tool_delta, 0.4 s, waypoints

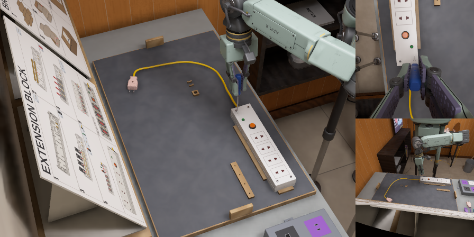R 139 972 940, 5 98 -19, -96 -1 -28, 14. Base. Camera 1124, -2 76 65, 100 2 0

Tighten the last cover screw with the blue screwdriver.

R500497501500500500492 B500500500
